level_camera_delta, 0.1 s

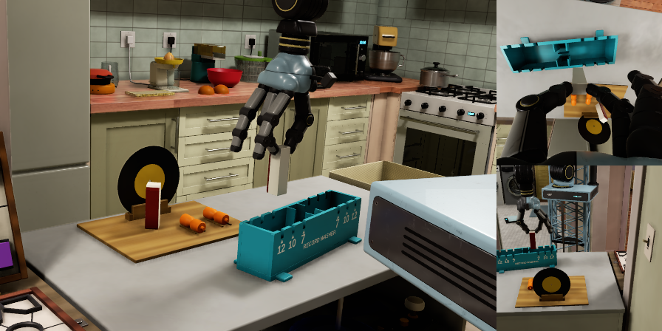R 83 255 1185, -4 100 -2, -72 -5 -70, 22, tips 0 -23 175, 30 94 176, 0 21 178, -30 94 176. Camera 486, 2 25 97, 100 -7 0

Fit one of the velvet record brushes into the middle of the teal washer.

R551495497499492499485t500521492i500500500m500469486r500500500
